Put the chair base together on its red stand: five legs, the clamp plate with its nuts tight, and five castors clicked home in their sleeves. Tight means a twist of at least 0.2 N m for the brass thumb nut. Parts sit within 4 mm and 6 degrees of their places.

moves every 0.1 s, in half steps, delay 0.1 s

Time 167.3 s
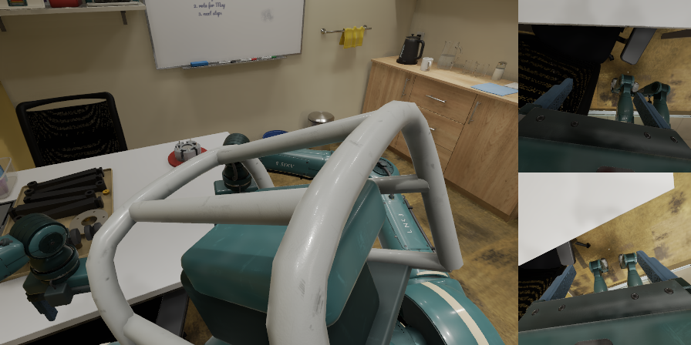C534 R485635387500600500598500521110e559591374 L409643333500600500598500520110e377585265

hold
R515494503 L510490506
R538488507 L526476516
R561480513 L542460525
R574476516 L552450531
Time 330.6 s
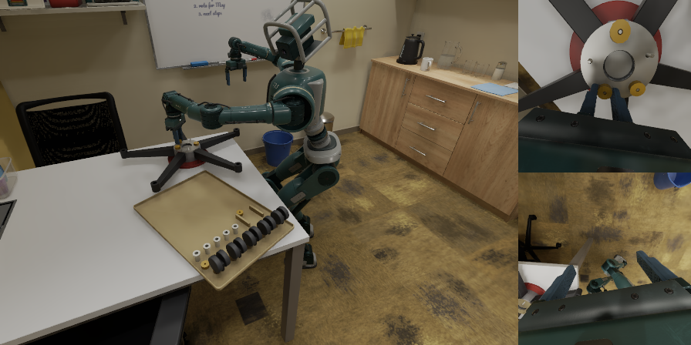C534 R464630679500600500575500566110e529602706 L401667563500600500476500403024e453610508

L500500500500500500500
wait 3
L498500501501454502510
L496500502501404502508
L496500502500378500500
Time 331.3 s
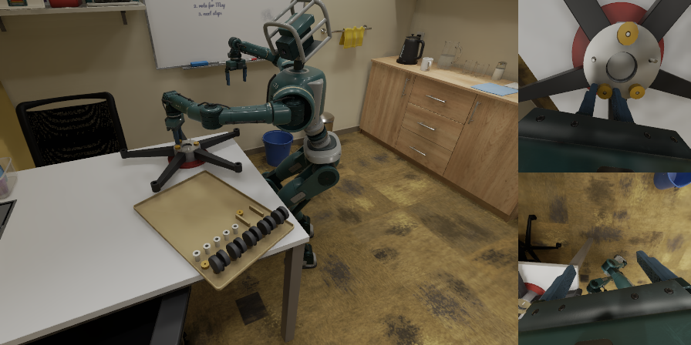C534 R464630679500600500575500566110e529602706 L401667563500600500508500400032e453610508

L499500503500376500500e501496502
L500500500500376500500
L499500498500376500500
L500500500502376499500
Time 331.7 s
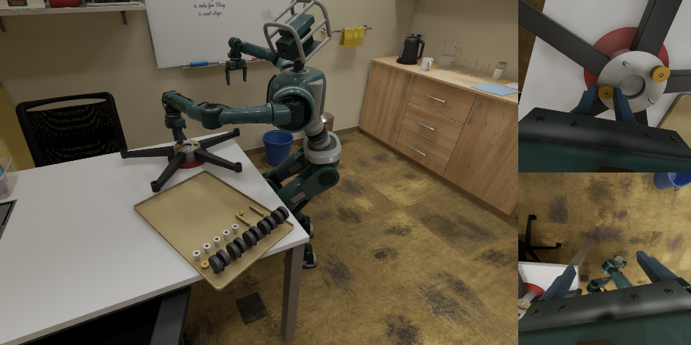C534 R464630679500600500575500566110e529602706 L400667563500600500583500444032e453611509

L501500502500376500500e502500499
L500500500500374500500
L500500500500374500500
L500502500500376500500e500498500
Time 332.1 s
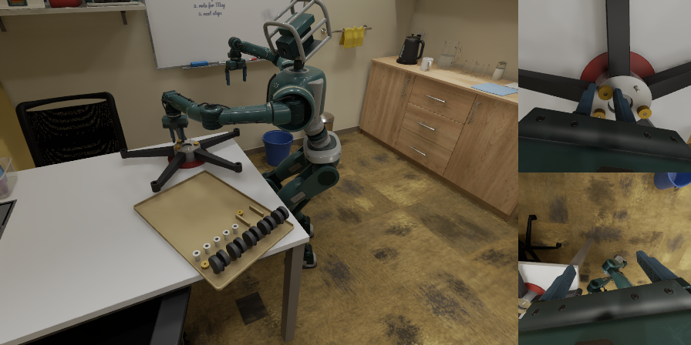C534 R464630679500600500575500566110e529601707 L400667563500600500596500530032e453611509

L500500500500376500500
L500498500500376500500
L500500500500374500500
L500500500500376500500e503498496
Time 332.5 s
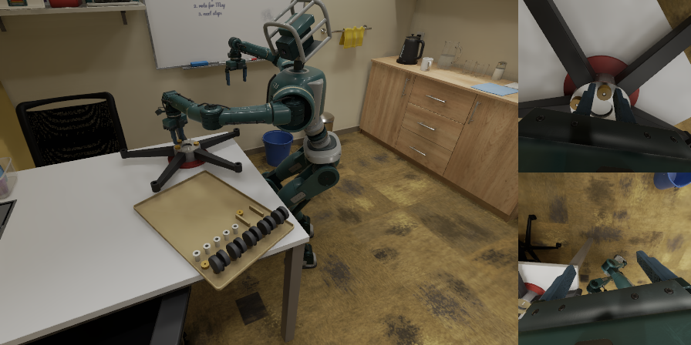C534 R464630679500600500575500566110e529602706 L400667563500600500537500593032e453611509

L502500499500376500500
L500500500500376500500
L500500500501376502500
L500500500501374502500e501502497
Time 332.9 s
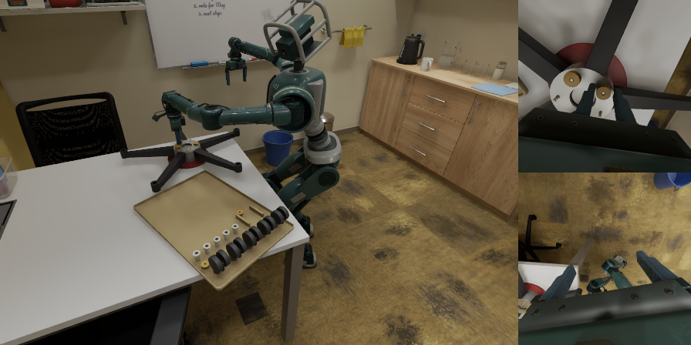C534 R464630679500600500575500566110e529602706 L400667563500600500450500587032e453612509

L500500500502374499500
L500502500502376499500
L500502500500376500500e500502500
L500500500500376500500
